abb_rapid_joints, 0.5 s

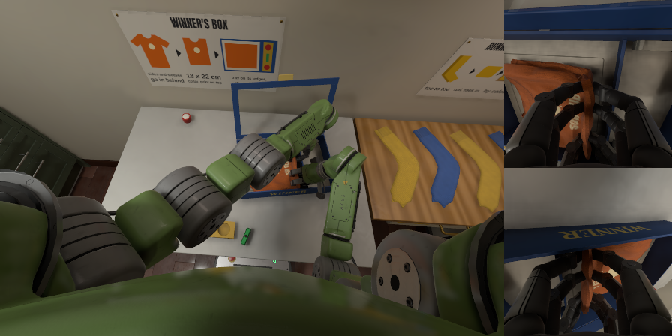R joints 10 -16 20 102 162 125 31, 420 -150 47, 15 40 -90, -22 90 37, 3, tips 19 -10 144, 18 10 145, -18 10 145, -18 -9 144. L joints -40 53 5 21 139 106 -74, 523 -135 48, -3 19 -98, 15 -97 -19, 2, tips 18 9 144, 18 -9 144, -18 -10 144, -18 9 144. Torso joints 765. Base. Camera 95 2 790, 44 3 -90, 7 -100 0
T_ROB_R: MoveAbsJ [9.8,-16.3,20.4,102.2,161.7,124.6,31.4], vmax, fine, tool0;
T_ROB_R: g_MoveTo 3.4;
T_ROB_R: Set_thumb [19.1,-9.7,143.9];
T_ROB_R: Set_index [18.4,9.7,144.6];
T_ROB_R: Set_middle [-18.4,9.6,144.6];
T_ROB_R: Set_ring [-18.4,-8.6,144.0];
T_ROB_L: MoveAbsJ [-40.1,52.6,5.2,21.2,139.3,105.9,-73.8], vmax, fine, tool0;
T_ROB_L: g_MoveTo 2.4;
T_ROB_L: Set_thumb [18.2,9.2,144.2];
T_ROB_L: Set_index [18.4,-9.2,144.2];
T_ROB_L: Set_middle [-18.4,-9.8,144.4];
T_ROB_L: Set_ring [-18.4,9.3,144.3];
Set_torso [764.6];
Set_base [0.0,0.0,0.0];

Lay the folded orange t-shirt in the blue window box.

T_ROB_R: MoveAbsJ [10.0,-16.3,21.3,102.5,160.8,126.4,30.5], vmax, fine, tool0;
T_ROB_R: g_MoveTo 9.2;
T_ROB_R: Set_thumb [18.7,-19.1,146.1];
T_ROB_R: Set_index [18.4,17.8,145.7];
T_ROB_R: Set_middle [-18.4,17.8,145.8];
T_ROB_R: Set_ring [-18.4,-17.8,146.2];
T_ROB_L: MoveAbsJ [-40.2,51.2,7.6,21.7,138.2,108.0,-74.9], vmax, fine, tool0;
T_ROB_L: g_MoveTo 22.4;
T_ROB_L: Set_thumb [18.1,21.2,146.6];
T_ROB_L: Set_index [18.4,-21.4,146.5];
T_ROB_L: Set_middle [-18.4,-21.3,146.8];
T_ROB_L: Set_ring [-18.4,21.8,146.6];
